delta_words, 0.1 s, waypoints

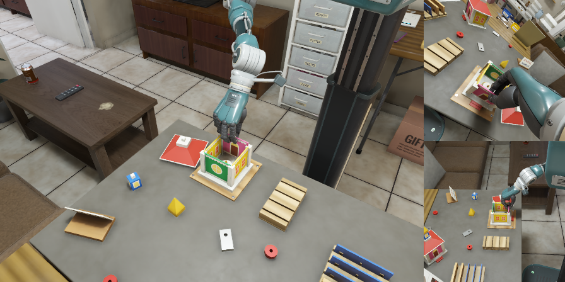R 58 579 641, 3 100 0, -53 1 -85, 0, tips 15 39 124, 22 53 125, 4 53 124, -10 40 67, -21 39 60. Base. Camera 1425, -1 68 74, 100 1 0

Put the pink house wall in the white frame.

R left 1 down 7 tipnear 1 open 1t500511496i500495498m500494497r500500500l501500500 B500500500
